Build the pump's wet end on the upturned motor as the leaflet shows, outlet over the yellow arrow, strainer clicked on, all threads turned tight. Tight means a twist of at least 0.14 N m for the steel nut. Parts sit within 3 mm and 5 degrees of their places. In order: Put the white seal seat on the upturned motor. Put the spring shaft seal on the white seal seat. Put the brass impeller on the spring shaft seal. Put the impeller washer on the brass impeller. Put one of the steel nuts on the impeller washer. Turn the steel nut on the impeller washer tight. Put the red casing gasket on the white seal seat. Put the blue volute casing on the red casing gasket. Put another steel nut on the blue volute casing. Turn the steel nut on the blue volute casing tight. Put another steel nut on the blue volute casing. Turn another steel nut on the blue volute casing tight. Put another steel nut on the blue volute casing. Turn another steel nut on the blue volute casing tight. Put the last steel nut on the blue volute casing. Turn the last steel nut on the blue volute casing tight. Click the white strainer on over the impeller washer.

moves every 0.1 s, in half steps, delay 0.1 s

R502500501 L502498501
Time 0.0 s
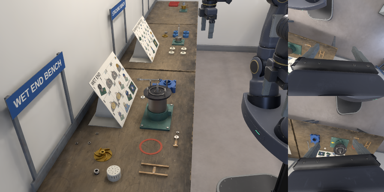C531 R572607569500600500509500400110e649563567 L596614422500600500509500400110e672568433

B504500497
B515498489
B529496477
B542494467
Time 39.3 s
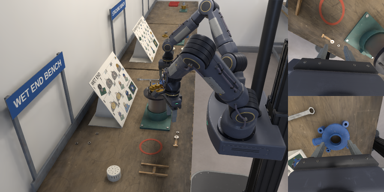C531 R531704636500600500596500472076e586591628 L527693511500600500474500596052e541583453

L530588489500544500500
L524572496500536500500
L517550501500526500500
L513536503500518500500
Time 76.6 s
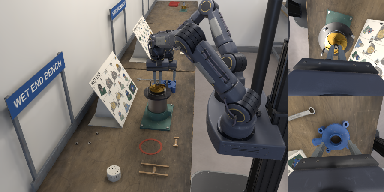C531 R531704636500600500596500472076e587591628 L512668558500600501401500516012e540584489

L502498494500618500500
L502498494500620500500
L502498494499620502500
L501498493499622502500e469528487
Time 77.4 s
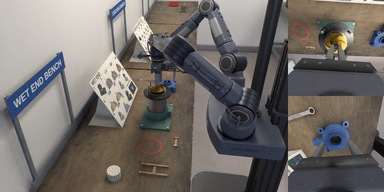C531 R531704636500600500596500472076e587591628 L512668558500600500531500595012e529593483

L501498496500530500500
hold
hold
hold
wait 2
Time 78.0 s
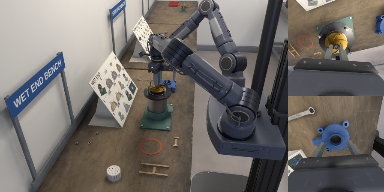C531 R531704636500600500596500472076e586591628 L512668558500600500551500586021e527595482

L501500498500452500500
L501500498500402500500
L501498498500380500500
L503496497500382500500
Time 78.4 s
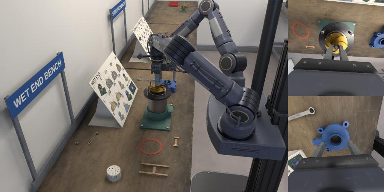C531 R531704636500600500596500472076e586591628 L512668558500600500510500600021e529593483

L503498497499378502500
L503498497499380502500e520484511
L501498498500378500500
L500498497500380500500
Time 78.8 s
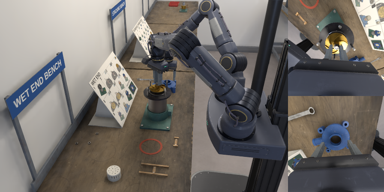C531 R531704636500600500596500472076e586591628 L512668558500600500430500571021e534588485

L501498498500380500500
L503498497500380500500
L503498497500380500500
L503498497500380500500
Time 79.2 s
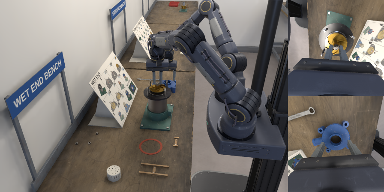C531 R531704636500600500596500472076e587591628 L512668558500600500400500492021e539584488

L501500498500382500500
L501498498500380500500
L501498498500382500500
L503498497499380502500
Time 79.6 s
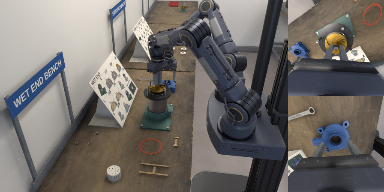C531 R531704636500600500596500472076e587591628 L512668558500600500442500419021e545581492

L503498497499380502500
L501498498502382501500
L501498498502380501500
L501498496500380500500
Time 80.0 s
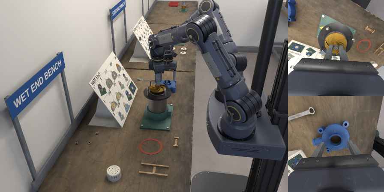C531 R531704636500600500596500472076e587591628 L512668558500600500524500403021e551579497

L503498497500378500500
L501500498500378500500
L501500498500378500500
L501498498500390500488e520498519
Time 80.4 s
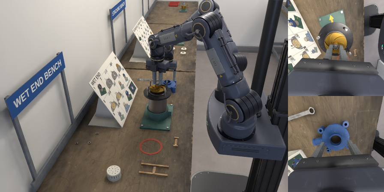C531 R531704636500600500596500472076e586591628 L512668558500600500590500457021e557577502

L503498497502428501500
hold
hold
hold
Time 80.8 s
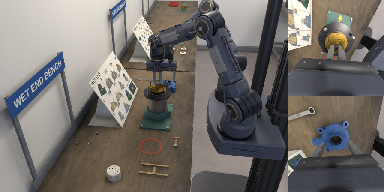C531 R531704636500600500596500472076e586591628 L512668558500600501600500499012e560577505

hold
L503498497500548500500
L503498497498596499500
L504500498498618499500
L504500498500622500500
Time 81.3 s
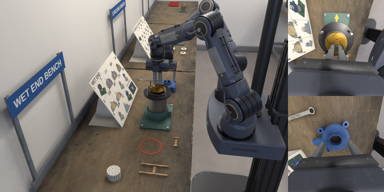C531 R531704636500600500596500472076e586591628 L512668558500600500594500467012e558577503

L504500498501624498500
L505500497500622497500
L505500497498620499500
L505500497498622499500
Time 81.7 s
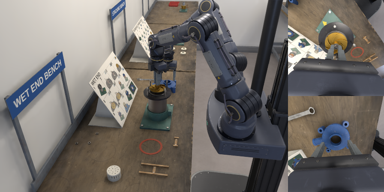C531 R531704636500600500596500472076e586591628 L511668558499600500535501406012e552578498

L507500495498624499500
L507500495500620497500
L505500494500620497500
L505500494498620499500
